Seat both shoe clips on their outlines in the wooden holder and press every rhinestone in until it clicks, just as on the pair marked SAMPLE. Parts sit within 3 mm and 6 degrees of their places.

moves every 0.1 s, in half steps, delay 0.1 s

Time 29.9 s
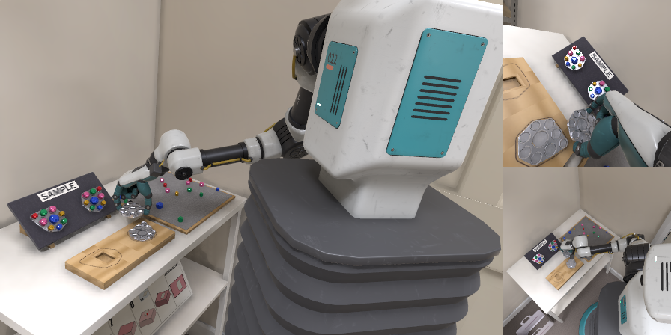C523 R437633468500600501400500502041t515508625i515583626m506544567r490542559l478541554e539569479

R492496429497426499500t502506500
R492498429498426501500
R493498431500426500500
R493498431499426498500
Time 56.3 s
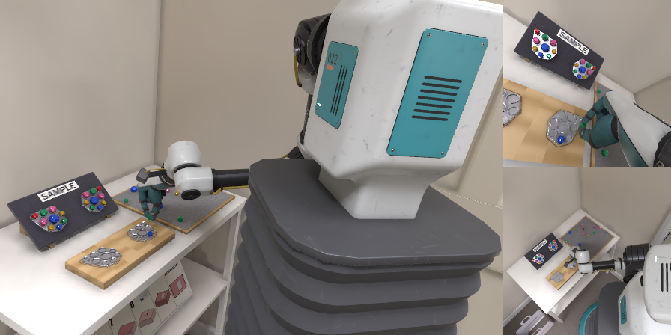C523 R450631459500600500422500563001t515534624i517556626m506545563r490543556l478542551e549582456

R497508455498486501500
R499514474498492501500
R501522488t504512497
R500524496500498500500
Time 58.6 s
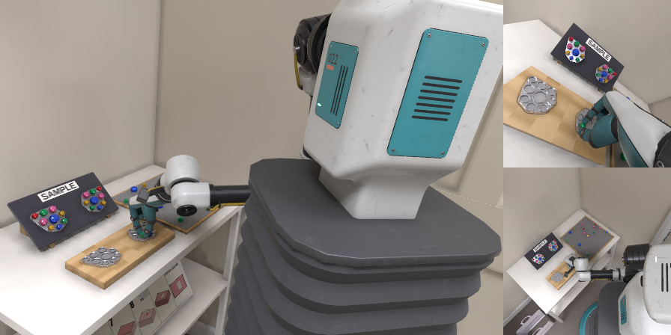C523 R449636449500600500415500553001t516534624i516556626m506545563r490543556l478542551e550585445

R499504498
R499502498
hold
R499500498
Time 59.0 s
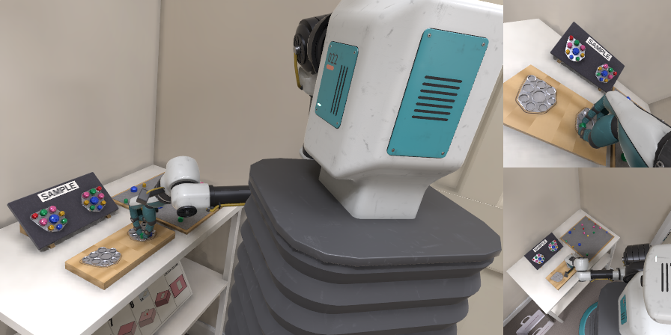C523 R449637449500600500415500553001t515534624i516556626m506545563r490543556l478542551e550585445

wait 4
Rt501506498i501494498
Rt500501500i500499500
Rt500498500i500502500
Rt500496500i499505500
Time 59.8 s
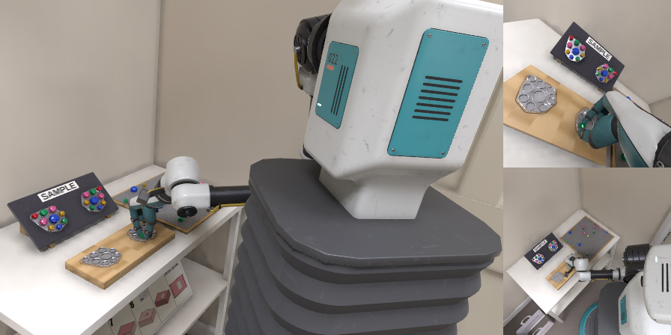C523 R449637449500600500415500553003t515532625i516556626m506545563r490543556l478542551e550585445

Rt500493499i499511499m500500502r500499502l500499501
Rt500493500i499512500m500500504r500497503l501498505
Rt500499500i499512500m500500505r500499505l500499503
Ri499512501m500498505r500499503l501498503
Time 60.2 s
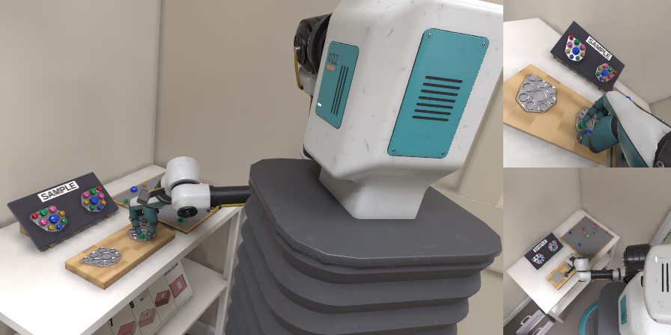C523 R450637449500600500415500553012t515526624i516561624m506545566r490541559l479540554e550585445

Ri499508501m500500503r500500502l501498503
Ri499505501m500500502r500500502
Ri499503501m500500502r500500502l500500502
Ri500497500m500500502r500500502
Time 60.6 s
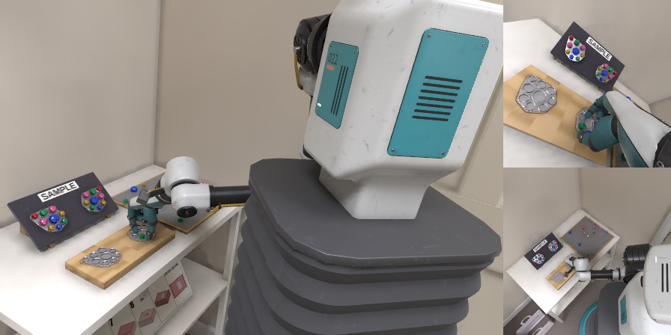C523 R449637449500600500415500553015t515528624i515572625m506544570r490541562l479538557e550585445

Ri500494500m500500502r500500502l500500501
Rm500500502r500500502l500500502
Ri500496500m500500502r500500502
R499494498m500500502
R501480497i501496499
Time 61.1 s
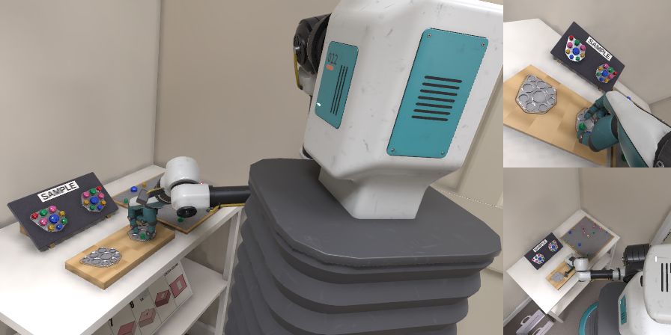C523 R449637449500600500415500553013t515528624i515568626m507544573r490541565l478539559e550585445

R500464500i501495499
R497462508i500499500
R494474520
R489486544500498500500
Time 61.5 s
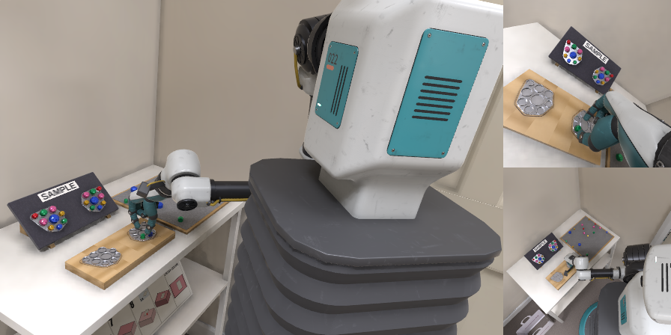C523 R449632450500600500415500553011t515528624i516564625m507544574r490541565l478539560e550585447

R485494568500496500500
R479498593500494500500
R475498610500494500500
R473500615500494500500
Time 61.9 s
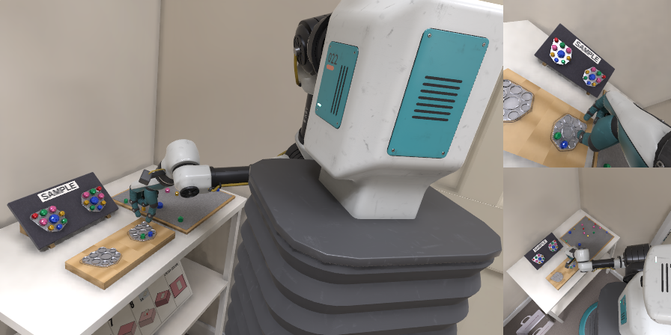C523 R446631463500600500414500550011t515528624i515565625m507544574r490541565l478539560e547578464

R475506608500494500500
R479514584502494499500
R486518557
R493518532501498502500
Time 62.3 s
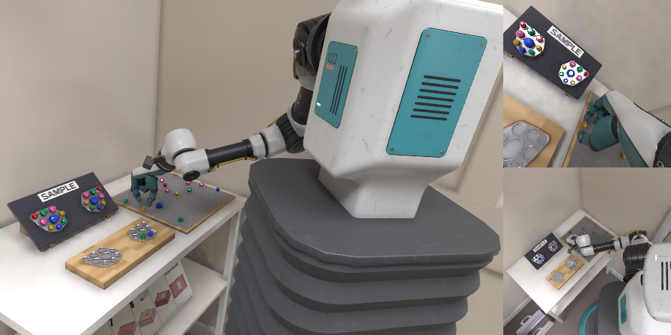C523 R442632482500600499412501547011t515528624i515565625m507544574r490541565l478539560e541565483

R495516518
R498510505
hold
hold
